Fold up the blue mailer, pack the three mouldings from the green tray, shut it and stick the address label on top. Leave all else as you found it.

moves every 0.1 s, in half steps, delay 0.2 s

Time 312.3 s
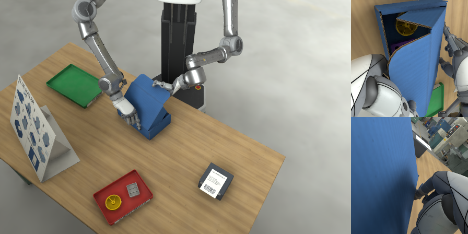C554 R454799453507599487571486432074t509490633i516612634m507547580r489544571e399700539 L480766484403490521514402515000t519456622i519440624m507451568r489453560e583755554

L505522506471498525500t503473485
L501522502472500526500t503473485
L498522497472500526500t503473485e488504504
L491524492471498525500t503473485e484498492
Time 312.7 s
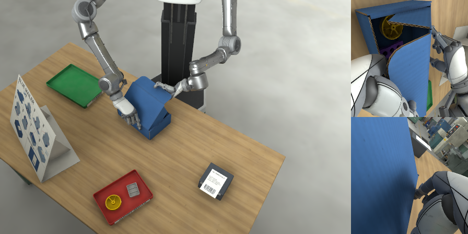C554 R454798453506599487571486431074t509490633i517612634m507547580r489544571e400700539 L481770485406477525531412535000t519456622i519440624m507451568r489453560e582760561

Ri500501500 L485522481475498519500t503473485
L480514477482500513500t502479489i504519487
L487500490499500498500t501491497i501505497m500501500e492484473
L501488504517500482500t500497499i499495501m500501500e534484479
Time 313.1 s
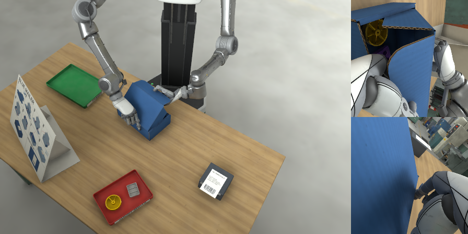C554 R454799452506599487571486431074t509490633i515612634m507547580r489544571e400700538 L479774482411466530545426550000t518459623i520444623m507450568r489453560e576759559

L510480513523500475500t501497499i499494502
L511478514525500473500t501498499i499494502
Ri501501500 L507478510528500474500
Ri501501500 L505478506528502474500t500500499i499496500
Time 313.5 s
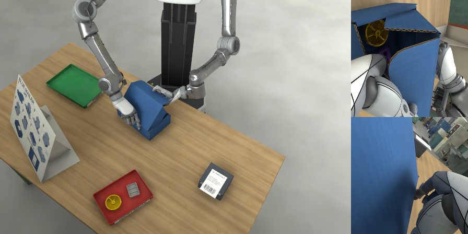C554 R454799453507599487572486432074t509490633i516612634m507547580r489544571e400700538 L479772483407472526537417541000t518461623i519441623m507450568r489453560e585757557

L502478506528502474500t499505499i499493500m500500502r500502503
Ri501500500 L501476504526502475500t499509499i499491500m500502508r500503507
L502476503526500475500t498513499i499490500m500502506r500503507
Ri500499500 L502478503525500476500t500502500i500499500m500503506r500502507
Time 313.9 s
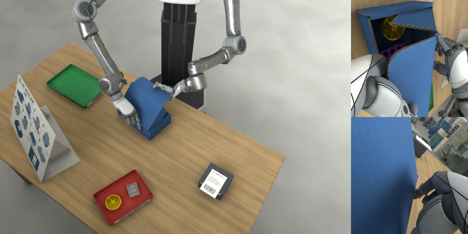C554 R454799453507599487572486432074t509490633i517613634m507547580r489544571e400700539 L480769484403485521520404522005t517463622i518435624m507450569r489454562e589751550

L501484502515502486500t500501500i500499500m500501505
Ri499500500 L501492502505502496500t500501500i500497500m500500505r500500503
Lt499506500i499493500m500500502r500500502
Lt499505500m500500502
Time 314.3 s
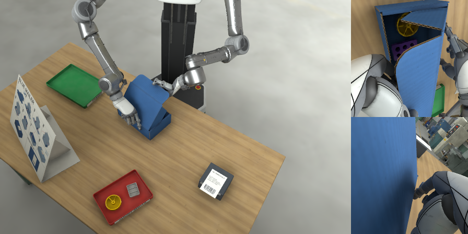C554 R454799453507599487572486432074t509490633i517612634m507547580r489544571e399700539 L480765483402495520507401508012t516470622i518430624m507454578r489457570e589747545

Lm500500501
L505498504
L527492515502500499500
L552488528503500498500
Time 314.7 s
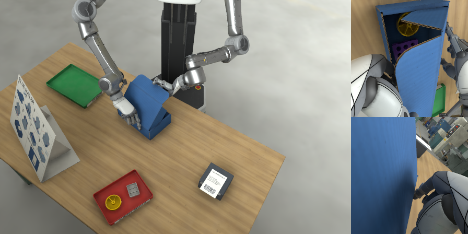C554 R454799453506599486571486432074t509490633i516613634m507547580r489544571e399700539 L480765484402495520507401508020t516475622i517423624m507453580r489457571e589747545

L564486534503500498500
L561484531503500498500
L539490521
hold
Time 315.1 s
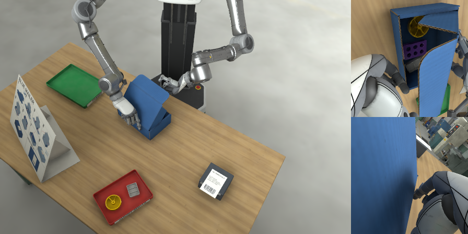C554 R454798453506599486571486432074t509490633i516613634m507547580r489544571e399700539 L490763489402496519505400506021t515475622i517423624m507453580r489457571e600747551

hold
hold
L501498502
hold
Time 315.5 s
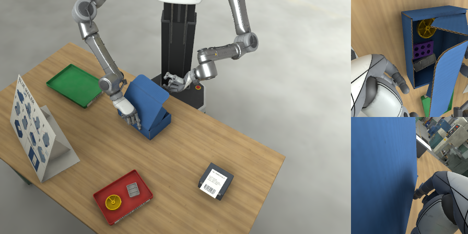C554 R454799453506599487571486431074t509490633i516613634m507547580r489544571e400700539 L493763490402497520504400505021t515475622i517423624m507453580r489457571e602747551

hold
hold
hold
hold
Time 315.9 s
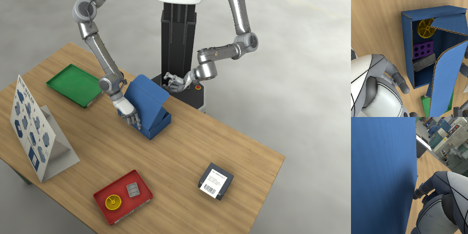C554 R454799453506599486571486431074t509490633i516613634m507547580r489544571e399700539 L493763490402497520505400505021t515475622i517423624m507453580r489457571e602747551

hold
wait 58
L497476502485520494500t500501500
L492456503472540489500t499504500i499496500
L490450503468548487500
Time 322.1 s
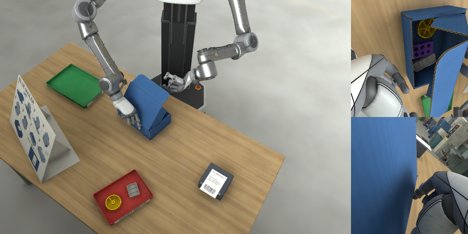C554 R454798453506599486571486431074t509490633i516613634m507547580r489544571e399700539 L493761491403499526503401509021t515475622i517423624m507453580r489457571e601745549

L490452503465548487500t500501500i500499500
L488454501465548487500t500503500i500498500
L489456498465548487500t499505503i500495502
L486460495468548487500
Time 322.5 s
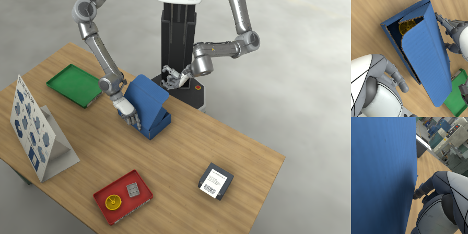C554 R454799452506599487571486431074t509490633i516613634m507547580r489544571e399700539 L491752492419519556502406534025t515478622i517420624m507453580r489457571e597733535

L484464492468546487500t500501499i500500499
L483474491465546487500t500502501i500499501
L482482489465546487500t499505503i500495504
L479486486465546487500t498507507i499493507
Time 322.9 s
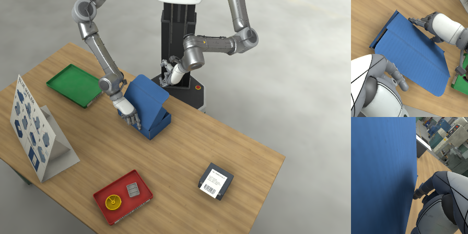C554 R454799453506599486571486431074t509490633i516613634m507547580r489544571e399700539 L489746491446543573509417555031t514482623i517417624m507453580r489457571e588720524

L479490486466546488500t499505505i500495505
L479494486466546485500
L478498484465546487500t499502500
L475508481465546487500t500501500
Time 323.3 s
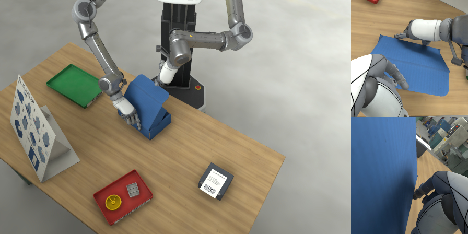C554 R454799453506599486571486431074t509490633i516613634m507547580r489544571e399700539 L485745487478565572524432569041t513489630i516409631m507453580r489457571e577709518

L474518479466546488500t500500499
L472526476466546488500t500499500
L472534473465546487500
L469550473466546488500
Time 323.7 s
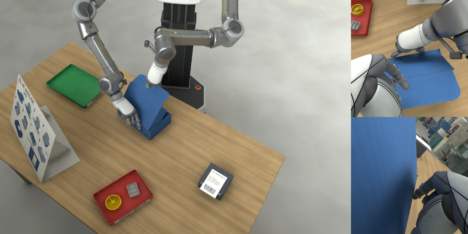C554 R454799453506599486571486431074t509490633i516613634m507547580r489544571e399700539 L480750481509583556544447572041t513489629i516409631m507453580r489457571e565703516

L468558474470542490500
L481540485480524493500
L496514495
L504500502497500502500
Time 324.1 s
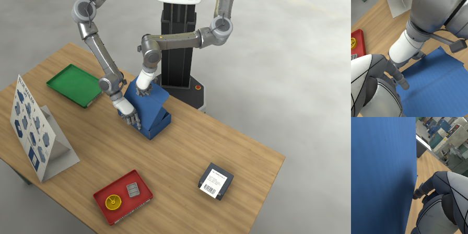C554 R454799453507599486571486431074t509490633i516613634m507547580r489544571e399700539 L475760474529590532560456567041t513488630i516409631m507453580r489457571e555703517

hold
L502498503
hold
hold
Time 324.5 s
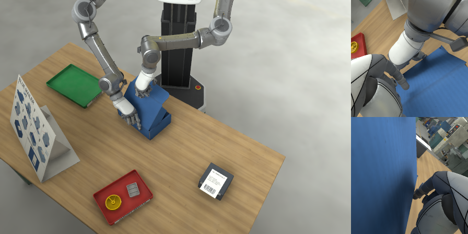C554 R454798453506599486571486431074t509490633i516613634m507547580r489544571e399700539 L475760474528591531561458568041t513488630i516409631m507453580r489457571e556703517

L502500503
L502500503
L502500503
hold
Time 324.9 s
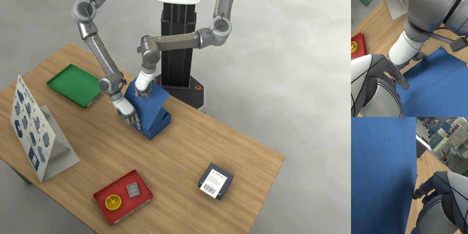C554 R454799453506599486571486431074t509490633i516613634m507547580r489544571e399700539 L475761474528591531560458568041t513488630i516409631m507453580r489457571e555703517

hold
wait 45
L512516513503500498500
L523534523
L527536525492500506500e546530505
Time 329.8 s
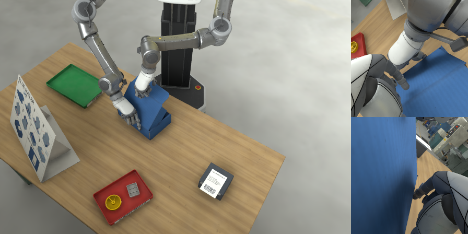C554 R454799453507599486571486431074t509490633i516613634m507547580r489544571e399700539 L476762475529590532560457567041t513488630i516409631m507453580r489457571e556704517

L525530523479500519500
L524528525474500525500
L521526521474500525500
L515522516474500525500
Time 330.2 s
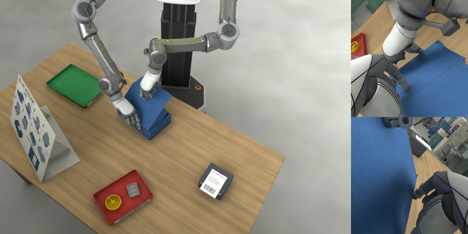C554 R454799453506599486571486431074t509490633i516613634m507547580r489544571e399700539 L480770479518596520564473572041t513488630i516409631m507453580r489457571e571713519

L510518513474500525500i499501500
L507516510474500525500
L506514508471500525500
L504514505471500525500
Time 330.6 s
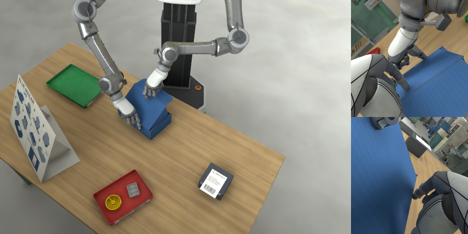C554 R454799453507599486571486431074t509490633i516613634m507547580r489544571e399700539 L481774481500600501567499574041t513489630i516409631m507453580r489457571e583725526

L501516502472500526500i501500500
L498520494472500526500
L490524487474500522500
L480526477490500507500
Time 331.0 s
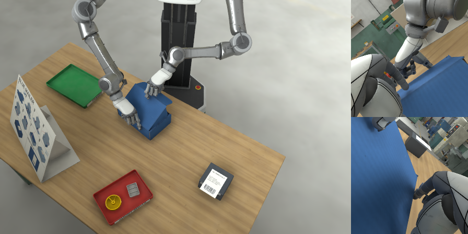C554 R454798453506599486571486431074t509490633i516613634m507547580r489544571e399700539 L481777480482596480564527572042t512489630i516410631m507453580r489457571e590739538

L469524466508500494500
L465518461518500484500
L470512467523500480500
L484502482515500486500t501496499e458454461
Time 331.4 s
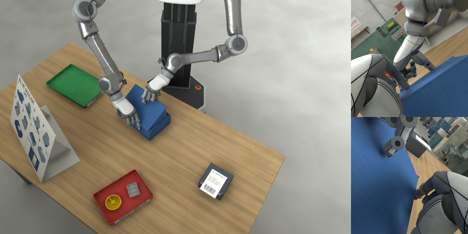C554 R454798452507599486571486431074t509490633i515612634m507547580r489544571e400700538 L475783474484597483565523572044t512491630i517410631m507453579r489457571e581738535

Ri502499500 L495496494e482478483
L500496500t501496499
Lt501496499
Lt501496499
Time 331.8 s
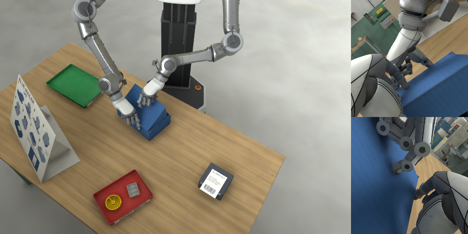C554 R454798452506599487571486431073t509490633i516611634m507547580r489544571e400700539 L473783472491599489566514574043t512490630i517409631m507453580r489457571e577732530

Ri501502500
Lt501496499
Ri502502499 Li499501500
Ri502499500
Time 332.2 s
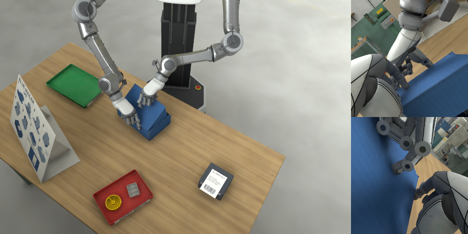C554 R454798452507599487571486431074t509490633i516612634m507547580r489544571e400699539 L473783472491599489566514573042t513489630i517409631m507453580r489457571e577732530

hold
Rt500501500i501498501
Ri501497501 Li500502500
Ri501496501 Lm500500501
Ri501495502
Rt500499500i501495502
Ri501494502
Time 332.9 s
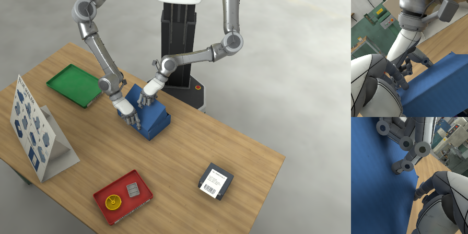C554 R454798452507599486571486431071t509491633i516609635m507547580r489544571e399700539 L473783472490599489566514573041t513488630i516409631m507453580r489457571e577732530

Ri502493502
Rt500500499
Rt500501500 Lt500498500
hold
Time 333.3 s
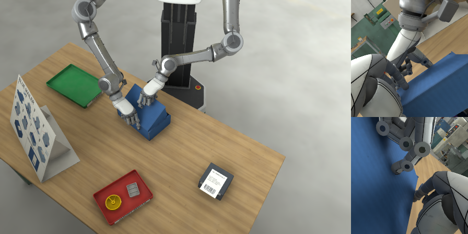C554 R454798452507599486571486431071t509490633i516605636m507547580r489544571e399700539 L473783472490599489566514573041t513488630i516409631m507453580r489457571e577732530

Li501502500
Rt500501500i501498500
Rt500502500i501499500
Rt500502500
Rt500502500
Rt500502500
Lm501500500
Li500501500
Lt500498499
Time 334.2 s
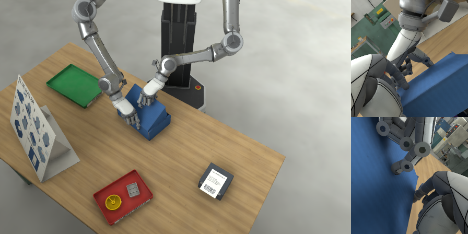C554 R454798452507599486571486431066t509494633i516605636m507547580r489544571e399700539 L473783472490599489566514573041t513489630i517410631m507453581r489457571e577732530

Ri502498500
Li499501500
Ri502498501
hold
Ri502498501 Lm499500500
Ri502496501
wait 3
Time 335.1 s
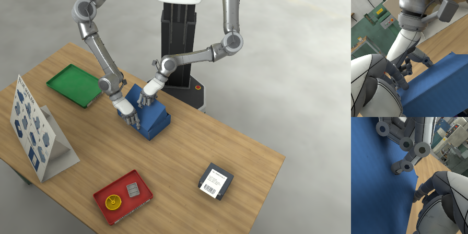C554 R454798452507599486571486431065t509494633i517603636m507547580r489544571e399700539 L473783472490599489566514573041t513489630i516410631m507453580r489457571e577732530

Li500501500
Ri501498500
hold
Li501501500
Ri501498501
hold
Ri501497501
Ri501496501
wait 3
Ri501498500
Li499501500
hold
hold
Ri502499501
hold
Ri502498501
hold
Lm500500499
hold
Ri501498500 Li500502500
hold
Ri501499500 Lm500501500
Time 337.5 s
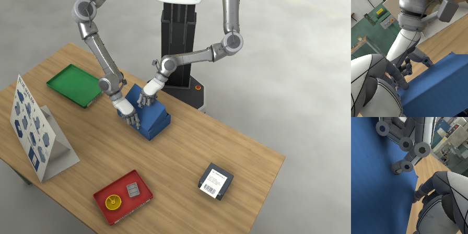C554 R454798452507599486571486431065t509494633i517602636m507547580r489544571e399700539 L473783472490599489566514573041t513489630i516410631m507453580r489457571e577732530

hold
Li501501500m500500501
Lt500499500
Ri502498501
hold
Lt500498500
L502504503497500502500
L508516507490500510500
L514526512488502511500
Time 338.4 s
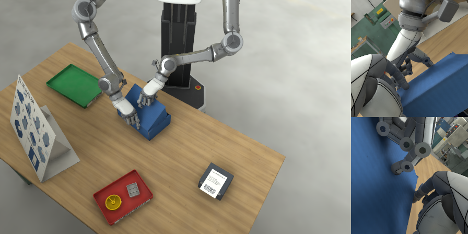C554 R454798452507599486571486431065t509494633i517603636m507547580r489544571e399700539 L473784472490599488566515573041t513489630i517410631m507453580r489457571e577733531

L517524512500502500500i499501501
Ri501498500 L514520509516500485500
L510516503525500476500
Ri501499500 L507514500526500475500i500507500
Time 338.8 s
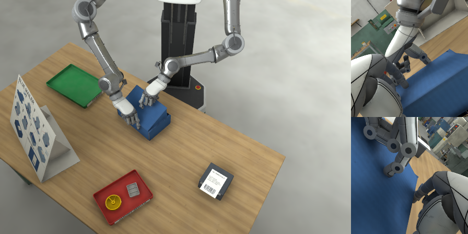C554 R454798452507599486571486431065t509494633i517603636m507547580r489544571e399700539 L475787474489599489567516573043t512489630i516405631m507453580r489457571e579735533

L507516500528500474500
Ri501499501 L506518501525498476500t501497498i500509500e453454468
Rt500499501i501498501 L506512501515498483500t501497498i500509500e465470481
Rt499497500i499506499 L504502502505500494500t500501500i500506500
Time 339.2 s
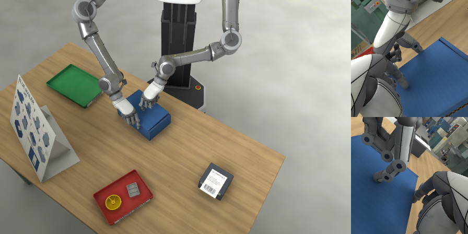C554 R454799453507599487571486431065t509494633i518602636m507547580r489544571e400700539 L476790474505600506567492573040t513488630i516409631m507453580r489457571e572725525

Rt500496500i499509498
Ri499509498
Li500501500
Ri500502499
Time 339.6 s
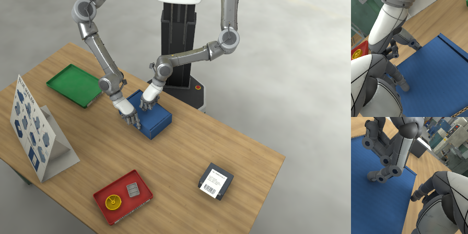C554 R454798453506599486571486431073t509490633i517610635m507547580r489544571e399700539 L477791474508599508567489573039t513488630i516413631m507453580r489457571e571724525

R497490500 L502494503i500500501
R483470485500502500500 L502474503500500500500i500499501
R476446475500504500500 L504452502497500502500i500498500
R481426482 L504442502495500504500i500497499
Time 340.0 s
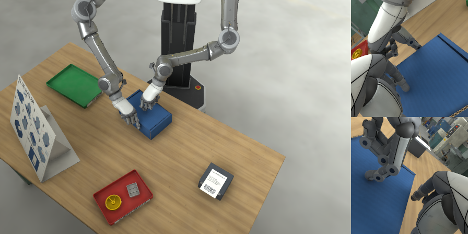C554 R452796451507599486571486431072t509490633i517608636m507547580r489544571e400696537 L477789475508599509567488573039t513488630i516413632m507453580r489457571e571723524

R491426494 L502450503
R498456501 L501470504
R501486504
hold
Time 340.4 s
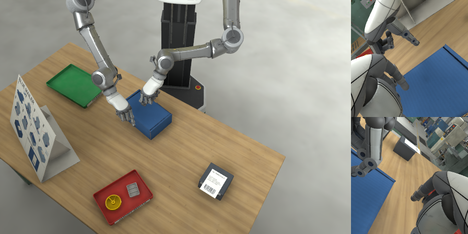C554 R449783448506599486570486430072t509490633i517608636m507547580r489544571e399683535 L477779475506600506567491573041t513488630i516410631m507453580r489457571e574720523

hold
hold
hold
L504498502
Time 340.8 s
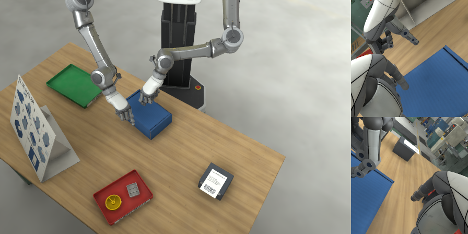C554 R449783447506599486570486430072t509490633i517608636m507547580r489544571e399682535 L477779475506600507567491573041t513488630i516410631m507453580r489457571e574720523

hold
L503498500
hold
hold
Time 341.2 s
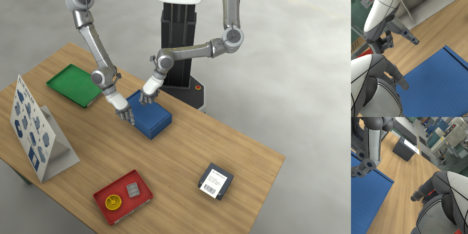C554 R449783448506599486570486430072t509490633i517608636m507547580r489544571e399682535 L477779474506600507567491573041t513488630i516410631m507453580r489457571e574720523

R504494522499502498500t500503501i499502500 L544492512500498500500t500500499i500501499
R504486542498502497500t501506501i499499500 L587486522500496500500t501496496i500504496e583496507
R503482550496502495500t501506501i500497500 L603484527501494502500t502493493i501508493e598494513
R505482549496504495500t501505500i500495500 L602484525503494500500t502490494i501510494
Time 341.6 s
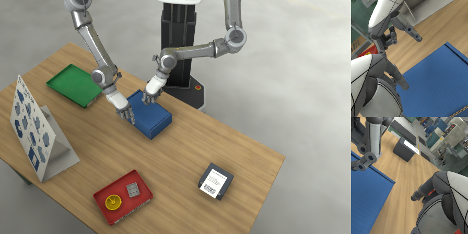C554 R449782451507599486569485430069t509492634i516608635m507547580r489544571e393686540 L486778476506600506566491574039t513488628i516411629m507453580r489457571e583720523

R502484546498504497500t500503500i500496500 L601486524503496498500t501492498i500501500
R501486544498502497500t501503500i500496500 L601488521503496498500t500494501i501506500m500500498r500500499
R501486544496502495500t501504500i500495500 L604488521502494499500t499505502i500502499m500500499r500499500
R504484545496504495500 L603488523502494499500t500503498i500502497m500500501e587478532
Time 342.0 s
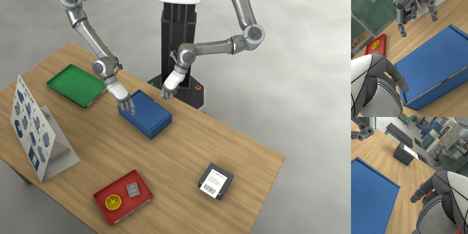C554 R449778461509598483567481428061t510498634i516603636m507547580r489544571e382694552 L507775481506600508563490577026t515478624i517418626m507453580r489457571e604718529

R505482546t501503500i500496500e477512533 L603486523503494498500t500501498i500500499m500500501r500500501
R502484546499502496500t501504500i500496500e479506531 L603488523503494498500t501497498i500502500
R501484544498502494500i500496499e478512537 L601488521502494499500t501496499
R501486544496502495500t501504500i500496498e479516539 L601490521503494498500
